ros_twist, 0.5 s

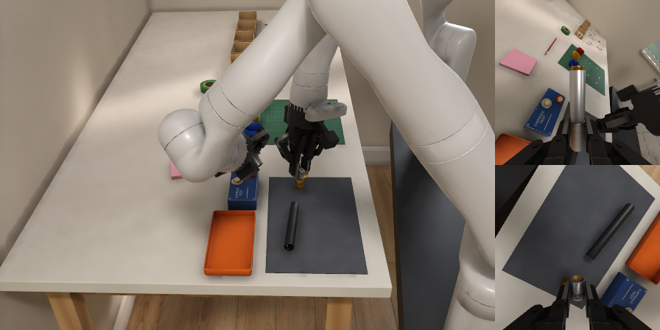R 384 19 83, 7 11 -99, 75 65 13, 19. L 479 94 154, -9 -81 -58, -76 -32 57, 19. Camera 294 931 730, 18 -80 -58, -98 -19 -4

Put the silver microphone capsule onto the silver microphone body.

right_twist: {linear: {x: 0.123, y: -0.057, z: 0.100}, angular: {x: 0.36, y: -0.38, z: 0.40}}
right_gripper: {position: 0.000}
left_twist: {linear: {x: 0.000, y: 0.000, z: 0.000}, angular: {x: 0.00, y: 0.00, z: 0.00}}
left_gripper: {position: 0.000}
